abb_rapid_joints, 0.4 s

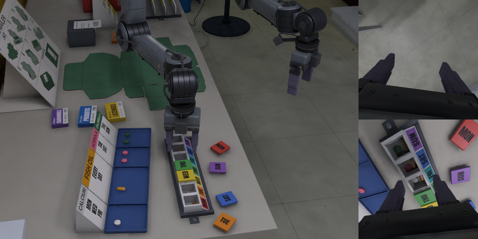R joints -8 0 23 106 23 -98 14, 337 -424 862, 0 0 -100, 86 52 0, 59. L joints 22 -10 -34 77 22 -102 14, 493 -17 930, 0 0 -100, 0 100 0, 94. Torso joints 549. Base. Camera 925 -1209 1669, -49 64 -59, 80 61 0
T_ROB_R: MoveAbsJ [-8.5,0.0,22.9,105.5,22.8,-98.1,13.7], vmax, fine, tool0;
T_ROB_R: g_MoveTo 59.0;
T_ROB_L: MoveAbsJ [22.3,-10.2,-34.5,77.5,21.8,-102.4,14.2], vmax, fine, tool0;
T_ROB_L: g_MoveTo 94.0;
Set_torso [548.8];
Set_base [0.0,0.0,0.0];

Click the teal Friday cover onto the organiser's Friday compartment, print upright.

T_ROB_R: MoveAbsJ [-25.5,1.9,4.5,119.4,41.6,-95.5,46.3], vmax, fine, tool0;
T_ROB_L: MoveAbsJ [22.2,-10.2,-34.5,77.4,21.8,-102.2,14.2], vmax, fine, tool0;
Set_torso [549.7];
Set_base [-0.1,0.0,0.0];
